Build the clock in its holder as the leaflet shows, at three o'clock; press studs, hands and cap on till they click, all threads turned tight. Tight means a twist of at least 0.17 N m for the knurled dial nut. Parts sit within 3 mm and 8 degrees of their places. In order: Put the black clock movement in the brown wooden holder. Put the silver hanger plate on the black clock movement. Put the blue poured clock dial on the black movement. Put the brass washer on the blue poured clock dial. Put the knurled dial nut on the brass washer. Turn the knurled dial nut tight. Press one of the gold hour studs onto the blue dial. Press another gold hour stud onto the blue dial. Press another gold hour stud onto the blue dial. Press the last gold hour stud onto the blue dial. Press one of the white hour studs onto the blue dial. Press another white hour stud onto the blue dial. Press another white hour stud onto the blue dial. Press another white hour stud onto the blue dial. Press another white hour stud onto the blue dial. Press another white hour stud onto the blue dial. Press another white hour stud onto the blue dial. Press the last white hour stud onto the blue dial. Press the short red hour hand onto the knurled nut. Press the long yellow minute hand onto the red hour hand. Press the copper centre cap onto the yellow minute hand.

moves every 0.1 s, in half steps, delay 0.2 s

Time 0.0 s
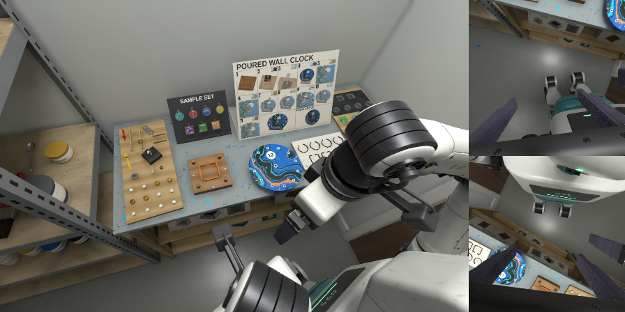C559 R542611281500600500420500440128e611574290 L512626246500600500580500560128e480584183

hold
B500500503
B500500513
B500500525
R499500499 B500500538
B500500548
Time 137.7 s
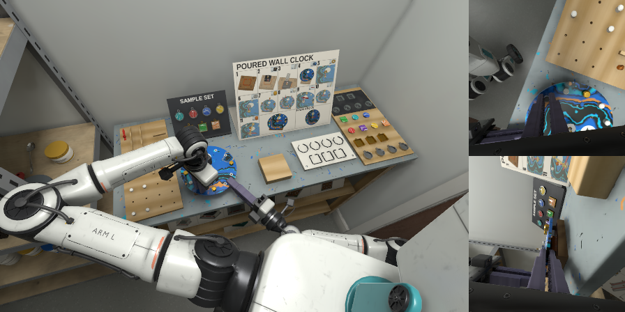C559 R504676333428500569500600500006e625661270 L481674323500600500427500569011e422596278

L500512500
L500514500
L500520500
hold
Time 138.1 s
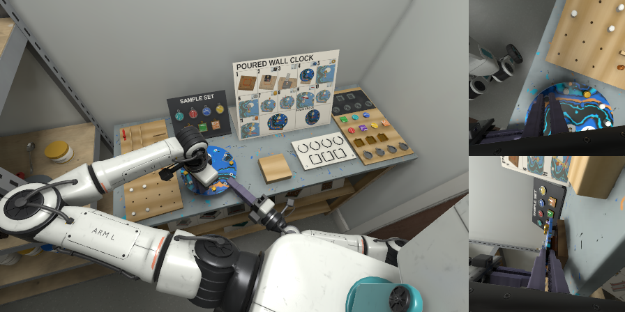C559 R504676333428500569500600501006e624662270 L481674323500600500427500569011e422596278

hold
L500508500
L500500500499500499513
hold
L500500500500500500500
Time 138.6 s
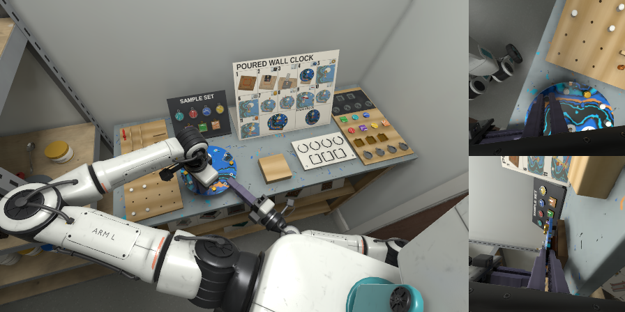C559 R504676333428500569500600500006e625662270 L481674323500600500427500569011e422596278

hold
L500496500
L500486500
L496474499
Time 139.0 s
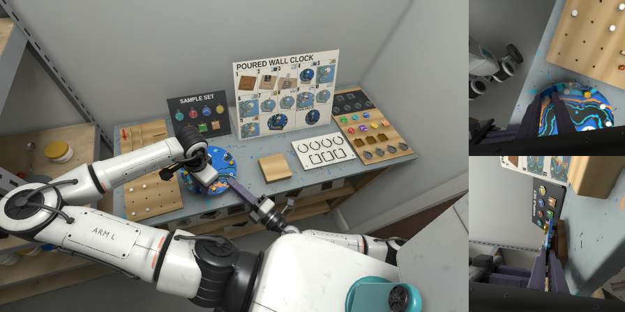C559 R504676333428500569500600500006e625661270 L481674323500600500427500569024e422596278

L473468490e496478462
L445468478e496454425
L417484467e502442397
L400504461e511444386
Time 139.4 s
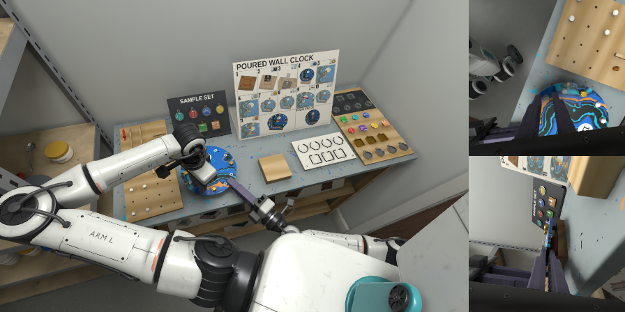C559 R504676333428500569500600500006e625662270 L477669322500600500428500569024e422591269

L391516458e518456393
L391518458e520472407
L397518461
L408518464
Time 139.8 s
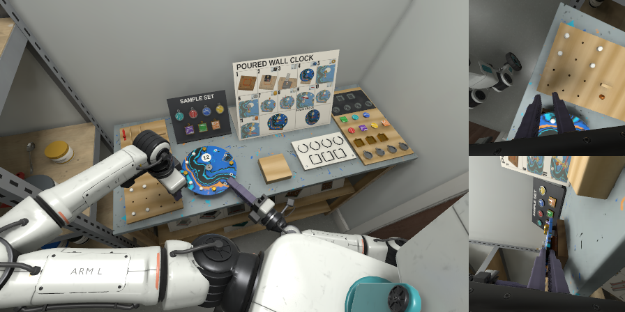C559 R504676333428500569500600500006e625661270 L455670314501600500427501569024e425581246

L431516473
L455512483
L477508491
hold
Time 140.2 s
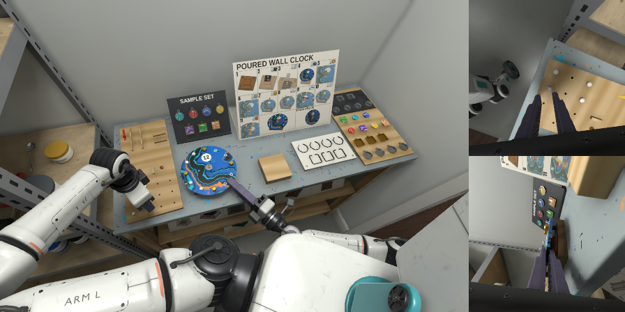C559 R504676333428500569500600500006e625662270 L438673307501600500428501569024e428580236

L500500500
hold
hold
hold
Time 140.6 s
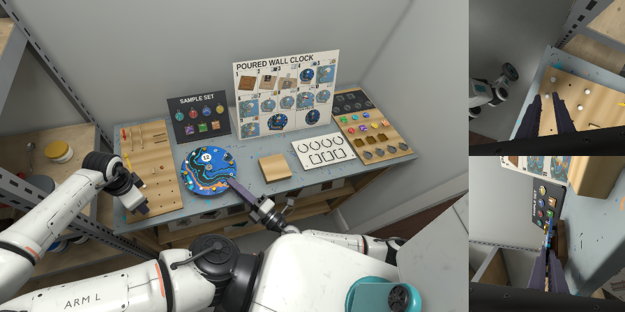C559 R504676333428500569500600500006e625662270 L436674306500600500428500569024e428580236

L500520500
L500540500
L500542500
L500532500501500501476
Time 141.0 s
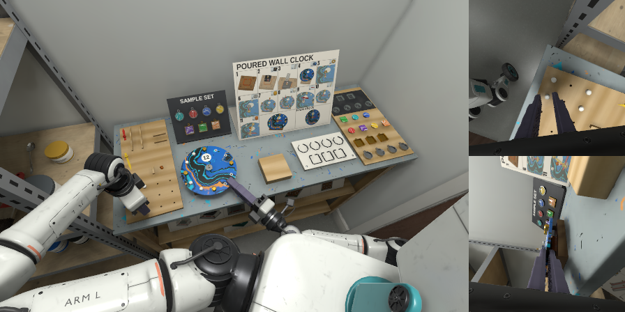C559 R504676333428500569500600500006e625662270 L436678306500600500428500569024e427581238

L500518500
L500506500500500500500
hold
hold
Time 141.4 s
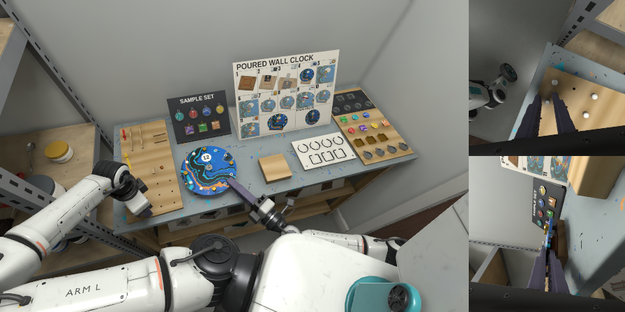C559 R504676333428500569500600500006e625662270 L436683306500600500428500569011e426581240

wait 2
L500492500
L500484500
L500478500
L504470501e503502489
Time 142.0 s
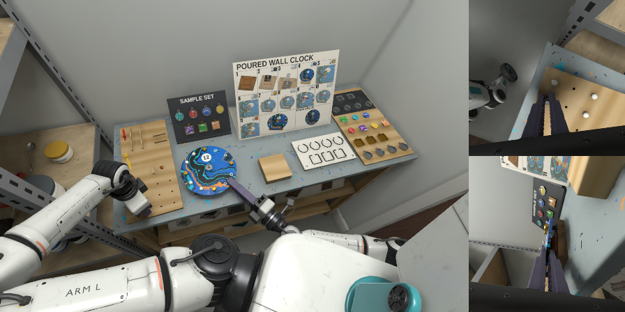C559 R504676333428500569500600500006e625662270 L436682306500600500428500569011e427581239

L523448509
L548434517
L583450527
L610478537
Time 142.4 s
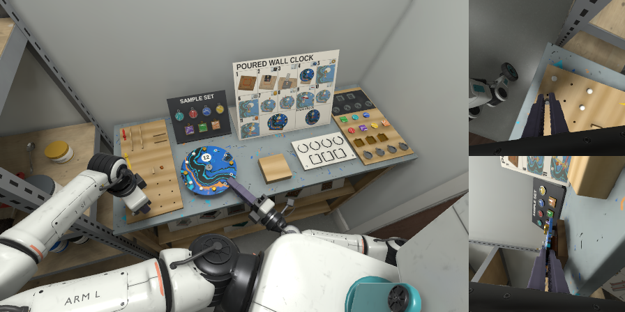C559 R504676333428500569500600500006e625662270 L440672307500600500428499569011e427580238

L624494543
L627500543e474544619
L624502543
L621502543
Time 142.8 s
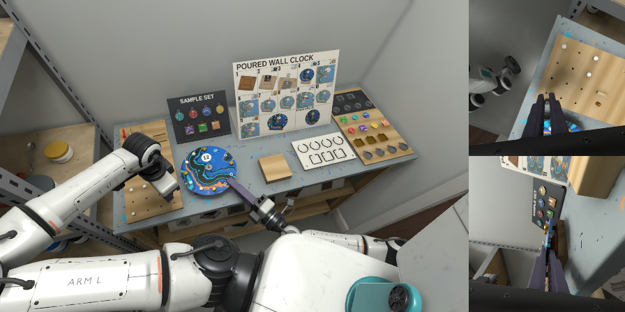C559 R504676333428500569500600500006e624662270 L463667315499600500428499569011e423584258

L613504540
L602504535
L585510529
L564516522
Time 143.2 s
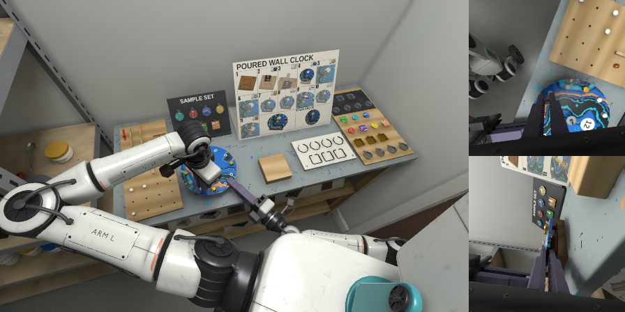C559 R504676333428500569500600500006e624661270 L489668324499600500427500569011e425607289

L538516513
L516510504
hold
hold
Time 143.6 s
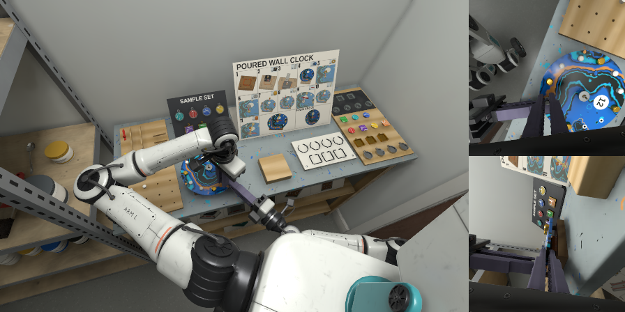C559 R504676333428500569500600500006e624661270 L500670328500600500427500569011e432620300

hold
L500506500
L500512500
L499516501
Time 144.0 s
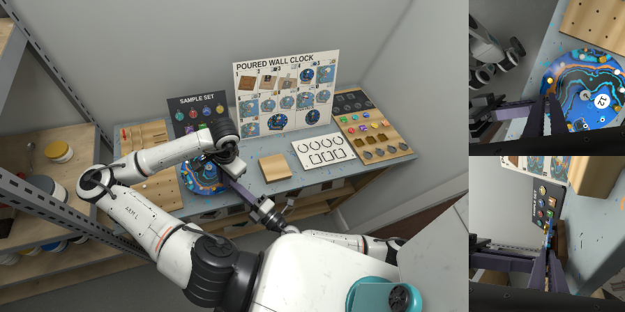C559 R504676333428500569500600500006e624661270 L500671328500600500427500569011e432619300

L500516500
hold
L500502500
hold
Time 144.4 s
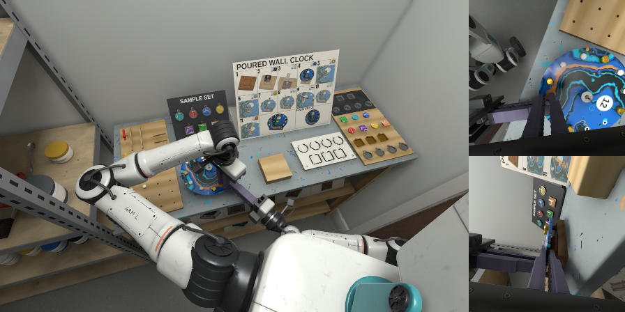C559 R504676333428500569500600500006e625661270 L500674328500600500427500569011e432620300

hold
L500506500
L500512500
L500514500
L500520500
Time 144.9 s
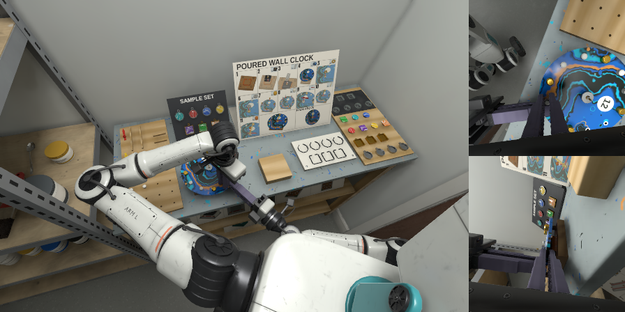C559 R504676333428500569500600500006e624662270 L500674328500600500427500569011e432619299

hold
hold
L500508500
L500500500497500500513
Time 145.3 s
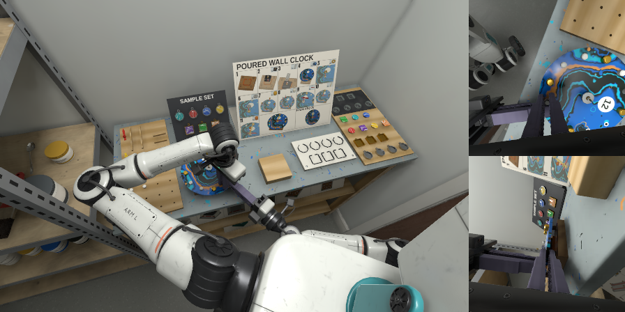C559 R504676333428499569500600501006e624662270 L500675328500600501427499569011e432619299

hold
L500498500
hold
hold
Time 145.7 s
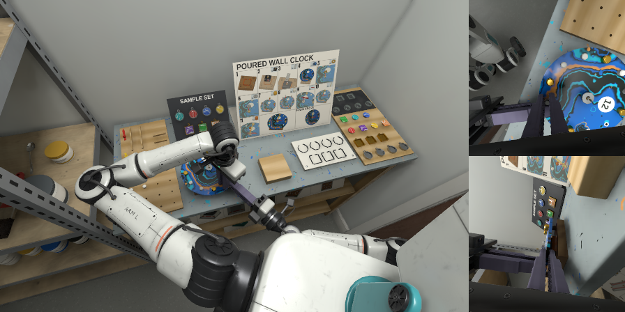C559 R504676333428500569500600500006e625661270 L500674328500600500427500569011e432620299

L500500500
L500498500
L500488500
L494476500
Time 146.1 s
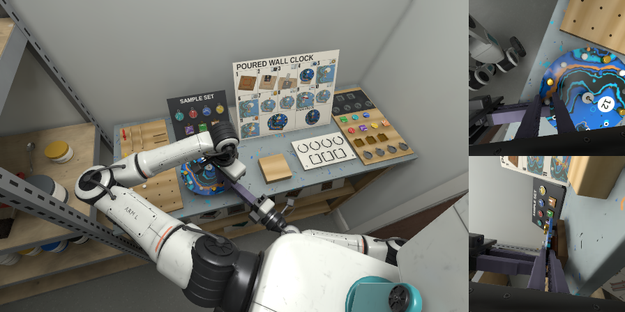C559 R504676333428500569500600500006e625661270 L500674328500600499427500569024e432620299

L466466500
L434464501
L402480501
L385500501e462378380
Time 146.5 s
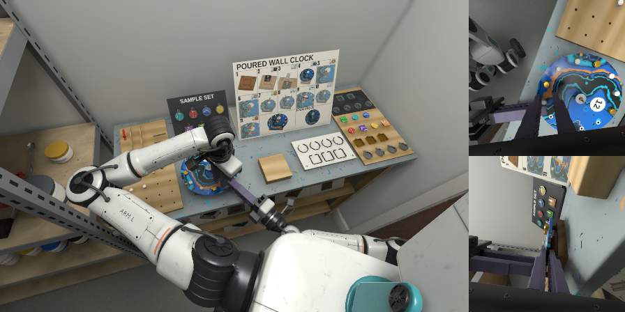C559 R504676333428500569500600500006e625661270 L493668328500600500427500569024e427611293

L376510502
L373512505
L371514504
L371514504501502501500
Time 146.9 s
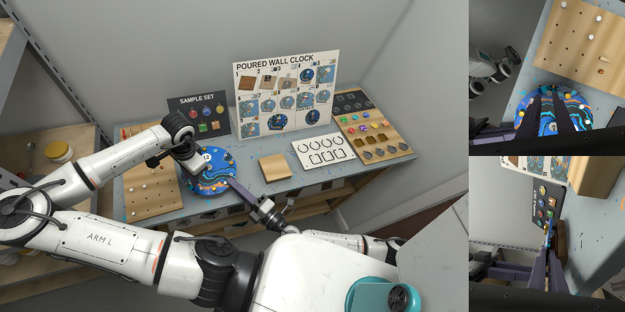C559 R504676333428500569500600500006e625662270 L467669328500600499427501569024e422588269

L376514502
L384514502
L411514501e499502482
L439514501
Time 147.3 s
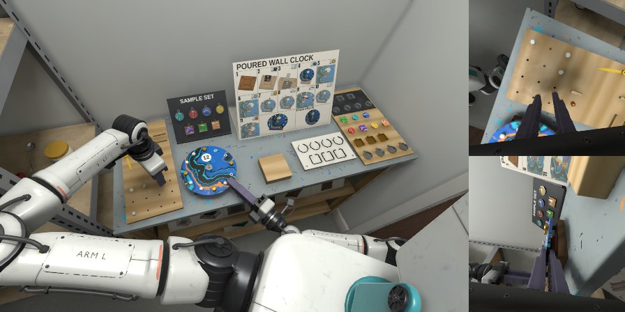C559 R504676333428500569500600500006e625662270 L440672329501600500428501569024e424582259

L469508500
hold
L500500500
hold
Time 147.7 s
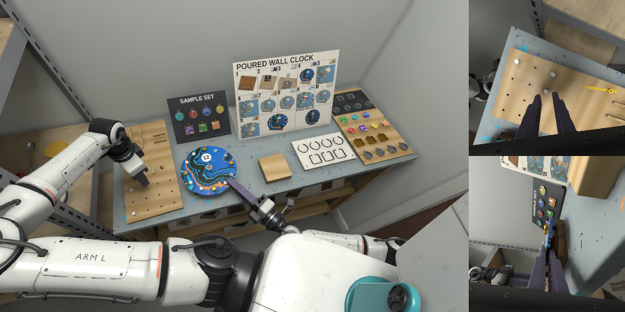C559 R504676333428500569500600500006e625662270 L431674329500600500428500569024e423583258

L500504500
L500520500
L500536500
L500540500
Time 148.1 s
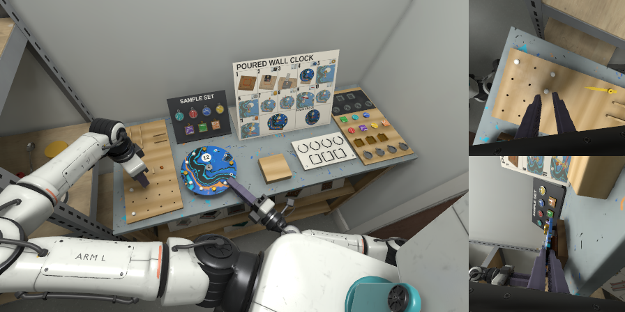C559 R504676333428500569500600500006e625662270 L431676329500600500428500569024e423584259

L500534500500498500476
L500520500
L500508500
hold
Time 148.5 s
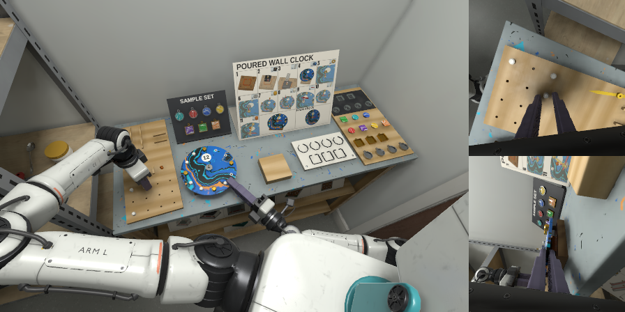C559 R504676333428500569500600500006e625662270 L431683329500600499427500569024e423585261

hold
hold
hold
L500492500
L500484500
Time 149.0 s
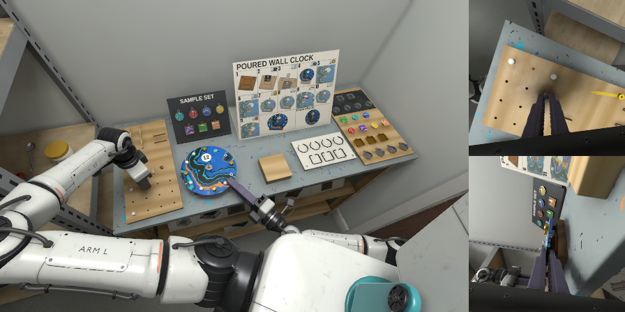C559 R504676333428500569500600500006e625662270 L432683329500600500427500569011e423585261

L500478500
L503470500
L514448503
L533428504
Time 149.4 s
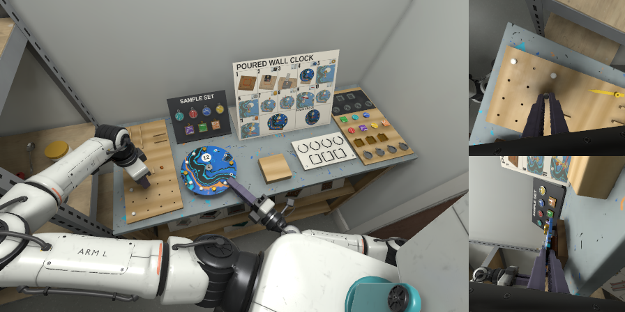C559 R504676333428500569500600500006e625662270 L432678329500600500428500569011e423584260

L571436509
L606462513e496514530
L626486516
L629496519
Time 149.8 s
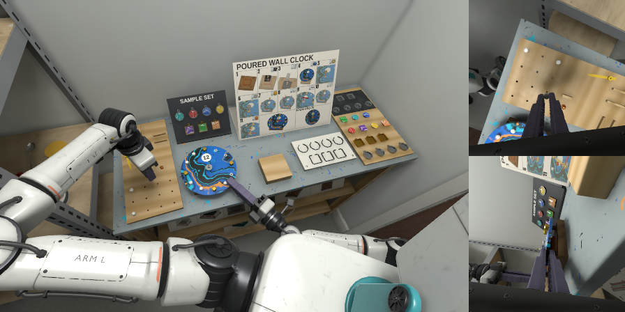C559 R504676333428500569500600500006e625662270 L446665331499600500427499569011e423583261

L630502518
L630502518
L626502519
L619502518e543638623
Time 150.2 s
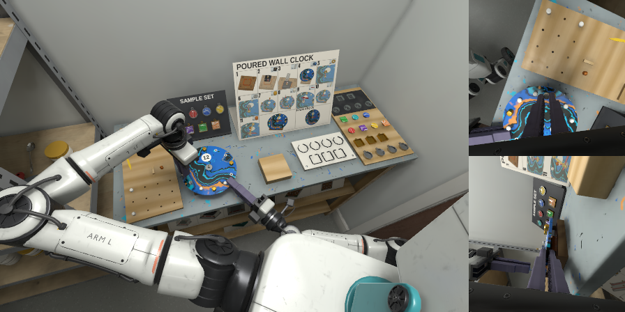C559 R504676333428500569500600500006e625662270 L474665335499600500428500569011e423597280

L617506516e570622619
L617510516e583578609
L592522513e560536572
L557530509501502499500e531514534
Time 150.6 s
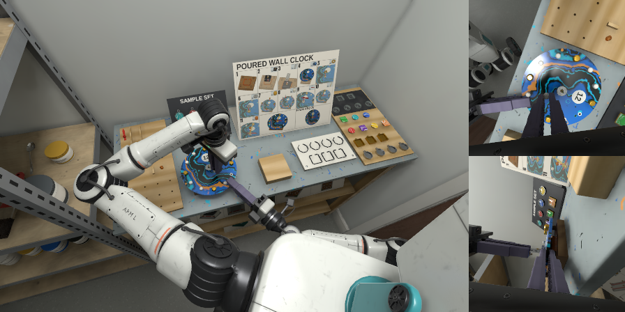C559 R504676333428500569500600500006e624662270 L500666338499600499427500569011e437622306

L525524503
hold
L500502500
hold
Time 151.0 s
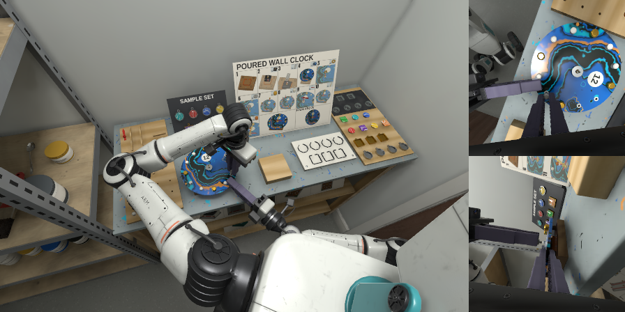C559 R504676333428500569500600500006e625662270 L508670339500600500428500569011e441624311

hold
L500506500
L500512500
L500516500
L500516500
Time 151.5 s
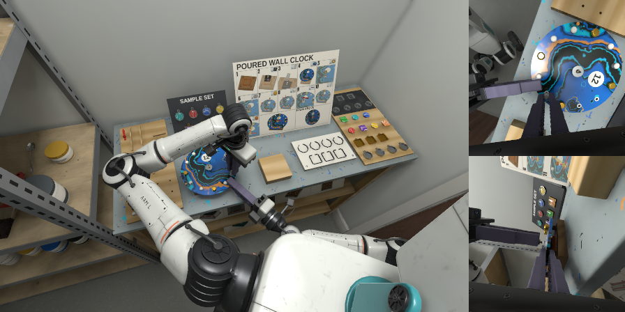C559 R504676333428500569500600500006e625662270 L508671339500600500428500569011e441624310

L500510500
L500504500
hold
hold
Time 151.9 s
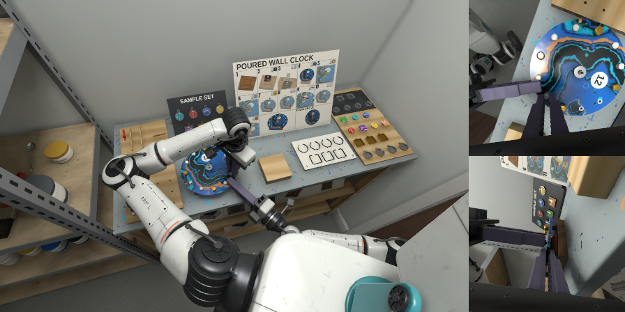C559 R504676333428500569500600500006e625662270 L508674339500600500428500569011e441624310

L500506500
L500512500
L500516500
L500520500
L500520500
hold
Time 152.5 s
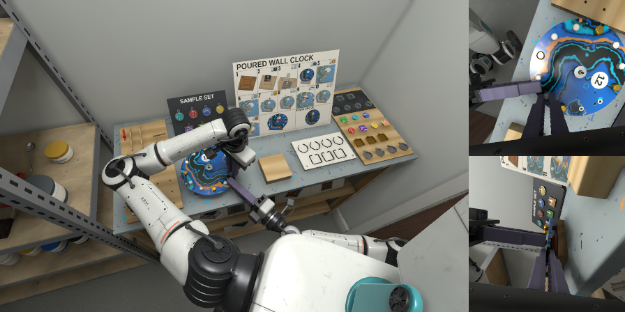C559 R504676333428500569500600500006e624662270 L508674339500600500428500569011e441625310

hold
L500510500
L500502500500500500513
L500500500
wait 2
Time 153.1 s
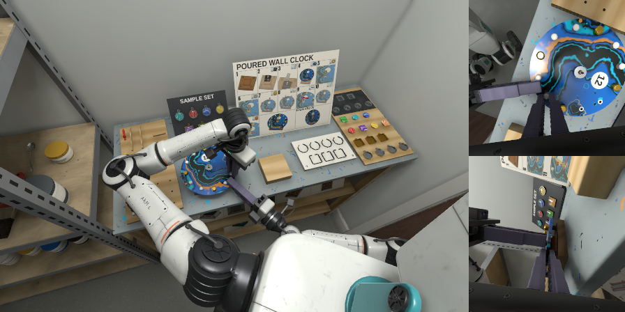C559 R504676333428500569500600500006e625662270 L508674339500600500428500569011e441625310

hold
hold
L500496500
L500486500
L496474499
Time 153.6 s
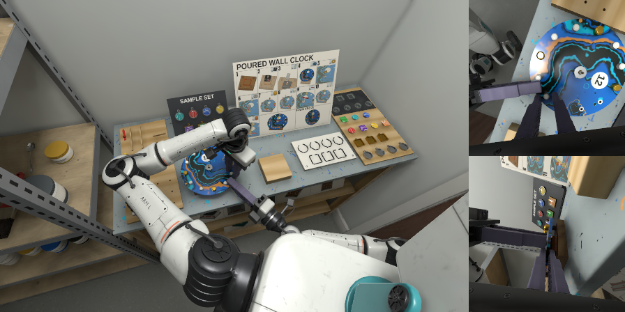C559 R504676333428500569500600500006e625662270 L508674339500600500428500569024e441625310

L472454494
L439442490
L401464482
L374494478
